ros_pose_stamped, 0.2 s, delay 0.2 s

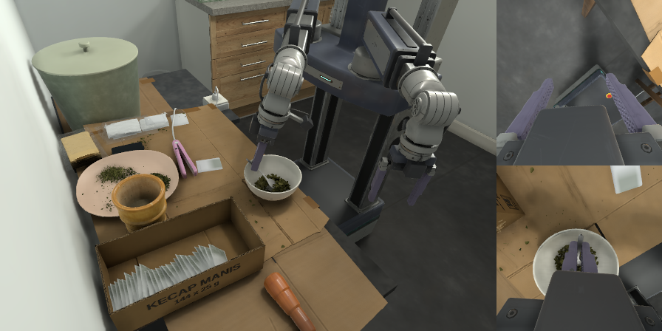R 527 250 90, 16 -13 -98, -63 -77 0, 5. L 311 505 85, 0 0 -100, 79 -62 0, 80. Camera 884 750 608, -42 -63 -65, -85 53 4
right_pose: {position: {x: 0.5268, y: 0.2499, z: 0.0899}, orientation: {x: 0.937, y: -0.334, z: 0.097, w: 0.036}}
right_gripper: {position: 0.0052}
left_pose: {position: {x: 0.3109, y: 0.5054, z: 0.0845}, orientation: {x: 0.899, y: 0.438, z: 0.001, w: 0.000}}
left_gripper: {position: 0.0800}

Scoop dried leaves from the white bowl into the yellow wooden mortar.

right_pose: {position: {x: 0.5236, y: 0.2525, z: 0.0872}, orientation: {x: 0.940, y: -0.335, z: 0.067, w: 0.023}}
right_gripper: {position: 0.0059}
left_pose: {position: {x: 0.3110, y: 0.5055, z: 0.0842}, orientation: {x: 0.899, y: 0.438, z: 0.001, w: 0.000}}
